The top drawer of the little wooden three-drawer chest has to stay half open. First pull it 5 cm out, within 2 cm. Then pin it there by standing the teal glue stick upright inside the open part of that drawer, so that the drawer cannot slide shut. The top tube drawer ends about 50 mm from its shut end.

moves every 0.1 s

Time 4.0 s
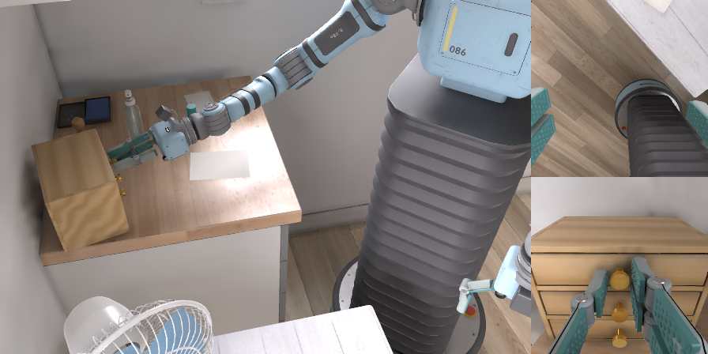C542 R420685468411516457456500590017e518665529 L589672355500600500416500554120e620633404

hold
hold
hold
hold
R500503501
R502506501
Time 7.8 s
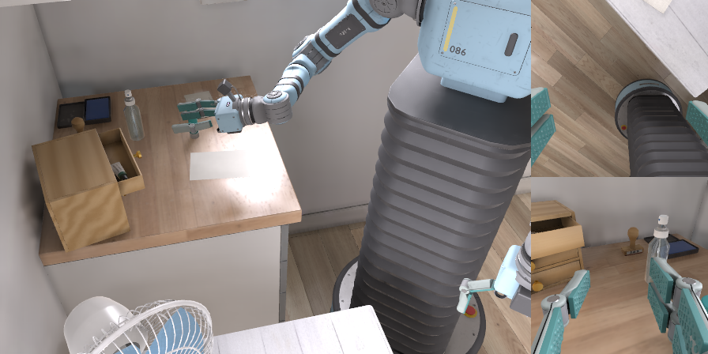C542 R452683504404523516516501599058e531668550 L589672355500600500416500554120e620633404

R515500531500522499500
R516500530500521499500
R516499530501521500500
R514499526501518500500
R511500520500514500500
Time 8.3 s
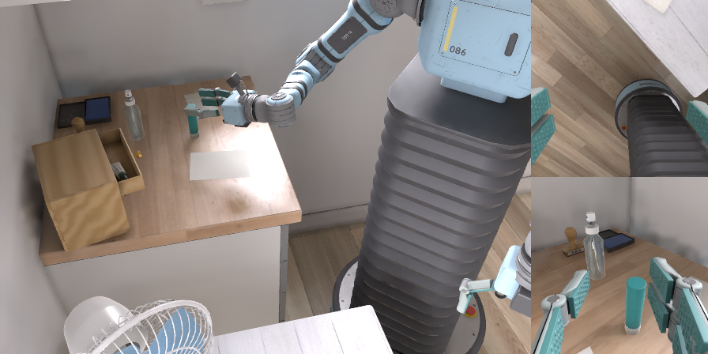C542 R460683519415524547548500588058e532671547 L589672355500600500416500554120e620633404

R507500512500509500500
R503500505500505500500
hold
hold
R497507502
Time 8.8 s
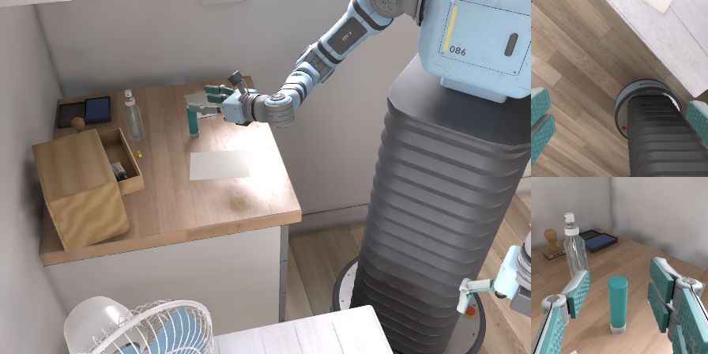C542 R461683522419524554555500583058e532671546 L589672355500600500416500554120e620633404

R493516505
R489524507
R486529508
R484526510
R484519510
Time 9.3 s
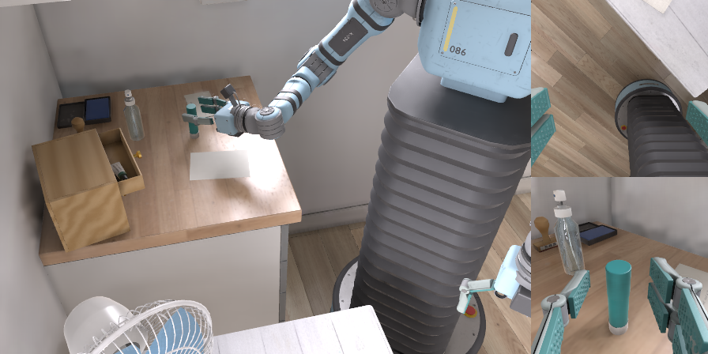C542 R455694525419523554556500583058e533672545 L589672355500600500416500554120e620633404

R488511508
R493506504
hold
R500500501
hold
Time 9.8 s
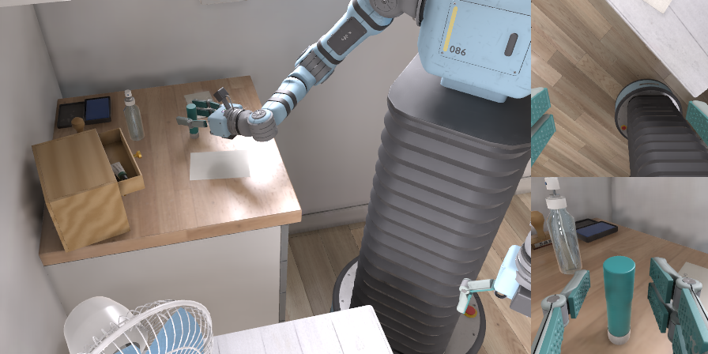C542 R452697528419524554556500583058e532671545 L589672355500600500416500554120e620633404

R500500500500500500462
hold
hold
hold
hold
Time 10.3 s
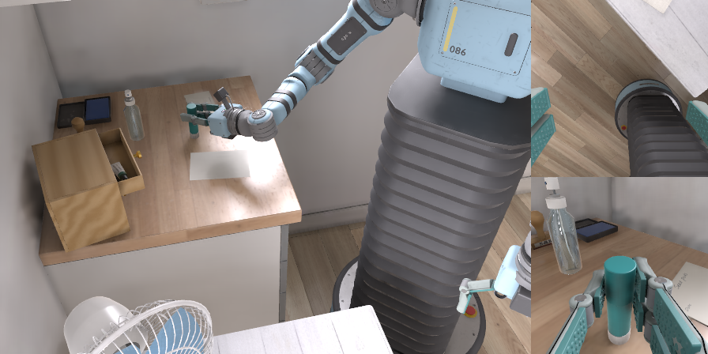C542 R452697528419524554556500583024e532671545 L589672355500600500416500554120e620633404

R500500500500500500494
R500498500
R500491500
R498482498500499500500
R494471492500498500500
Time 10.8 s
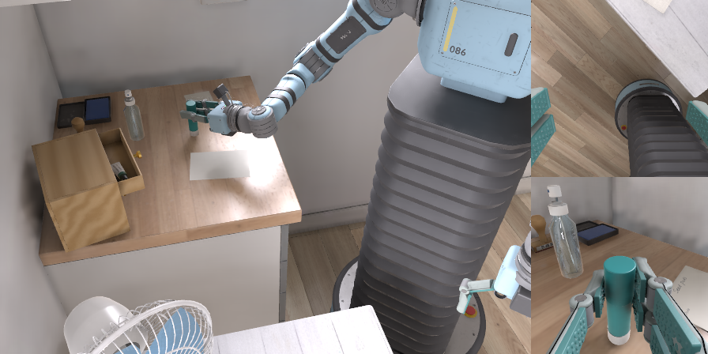C542 R451694527419525553555500584023e530670546 L589672355500600500416500554120e620633404

R489461486500496500500
R485456481500495500500
R483453478501494501500
R481453476501494501500
R481455475500493501500
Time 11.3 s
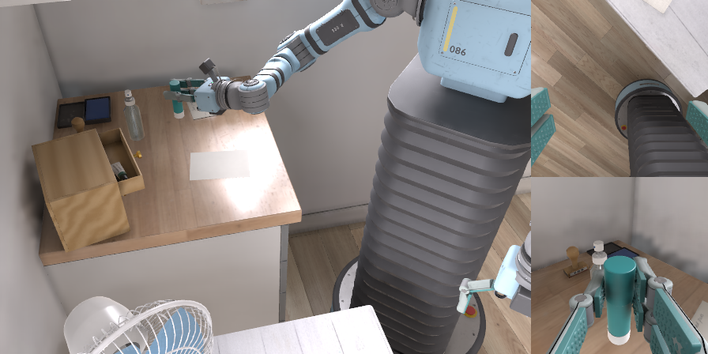C542 R444672518415525546548500588023e519662545 L589672355500600500416500554120e620633404

R478461472500492501500
R476469468500492501500
R473478464500492501500
R471486461500492501500
R470494459500492501500
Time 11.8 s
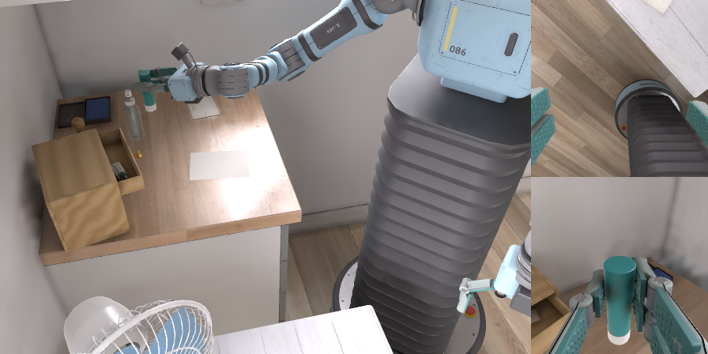C542 R432658503411525537538500592023e513660529 L589672356500600500416500554120e620633404

R471500459500491501500
R472502459500491501500
R473503461499492501500
R478502468499493500500
R485502476500494500500
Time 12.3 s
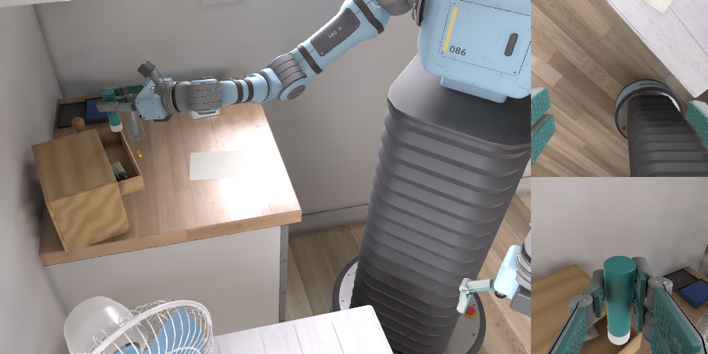C542 R415657482407524526527500596023e512658508 L589672355500600500416500554120e620633404

R493502487
hold
hold
hold
hold
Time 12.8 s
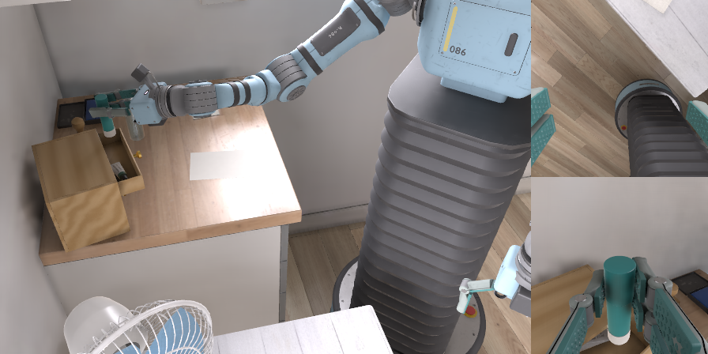C542 R413658479406524523524500597023e511657505 L589672355500600500416500554120e620633404

hold
R501510500
R501520500
R500526500
R500527500
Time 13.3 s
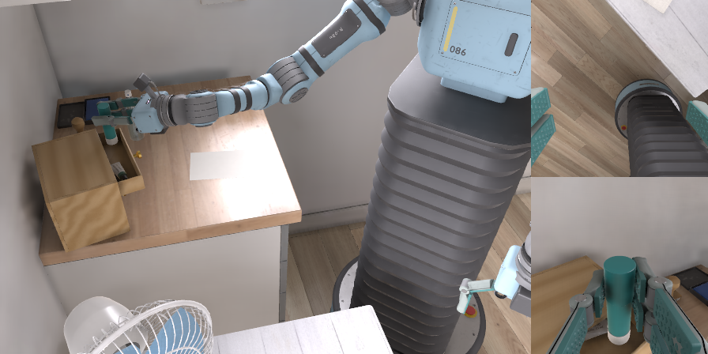C542 R413664479406524523524500597023e513658505 L589672355500600500416500554120e620633404

R501521500
R501513500
R501506500
hold
hold
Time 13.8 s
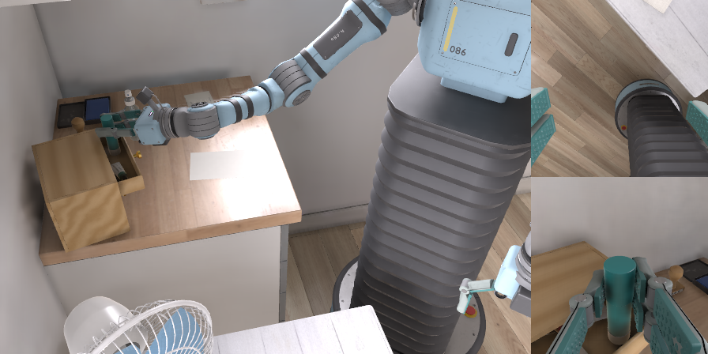C542 R414671479406524523524500597023e514660504 L589672355500600500416500554120e620633404

hold
R499500500499500500529
hold
R500500500500500500500
hold
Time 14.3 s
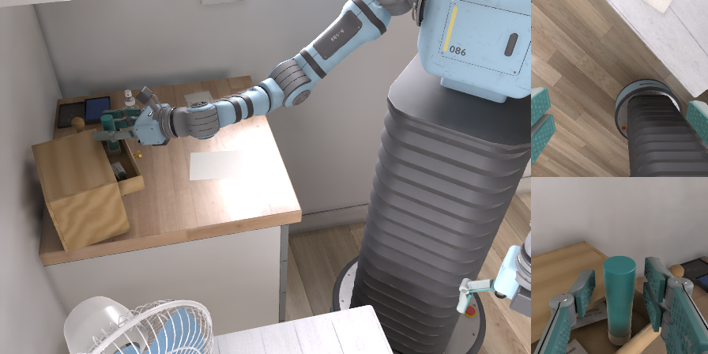C542 R413671479406524523524500597053e514660504 L589672355500600500416500554120e620633404

R502499500500500500522
R507498499
R513496497
R522494495
R528493494
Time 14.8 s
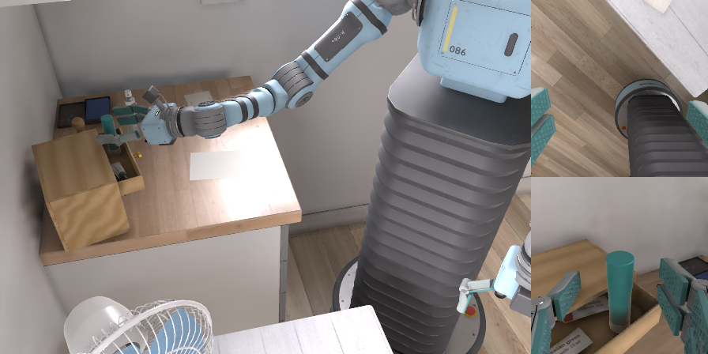C542 R417670478406524523523500597075e516662506 L589672355500600500416500554120e620633404

R534491493
R537490492
R540490491
R538490492
R530492494
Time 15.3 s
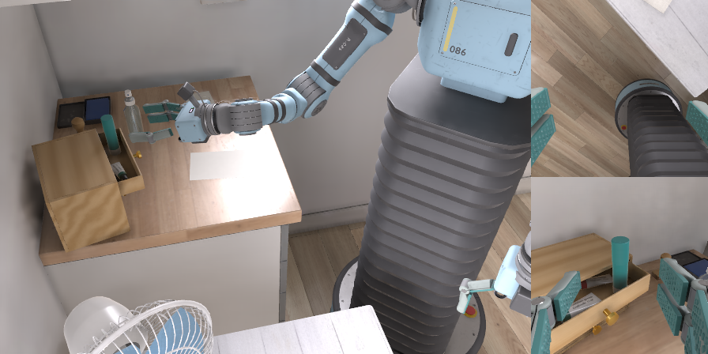C542 R438665473406525522523500597075e525670507 L589672355500600500416500554120e620633404

R520495496
R510497498
hold
hold
hold
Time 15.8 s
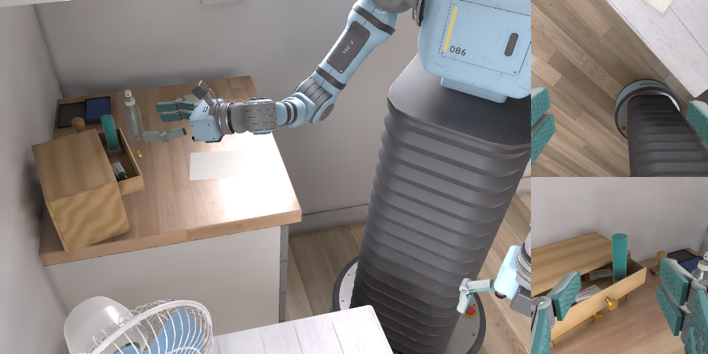C542 R443663472406524523523500597075e528672505 L589672355500600500416500554120e620633404

hold
R500500500
hold
hold
hold
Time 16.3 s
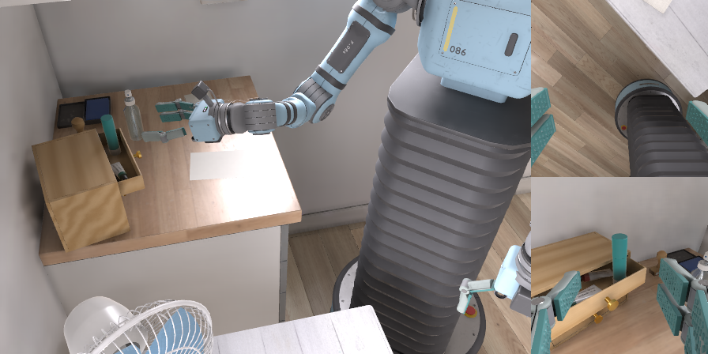C542 R443663472406524523524500597075e528672505 L589672355500600500416500554120e620633404

hold
hold
hold
hold
hold
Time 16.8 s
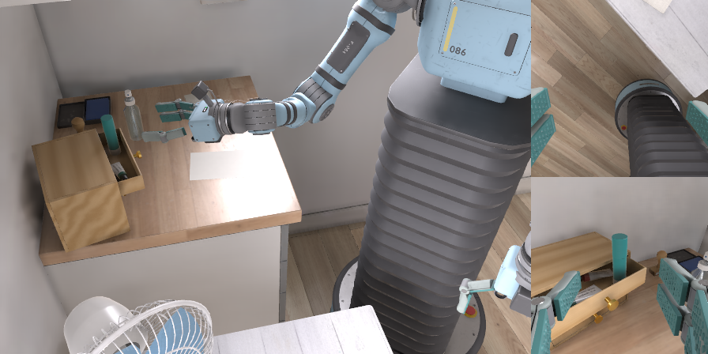C542 R443663472406524523524500597075e528672505 L589672355500600500416500554120e620633404

done
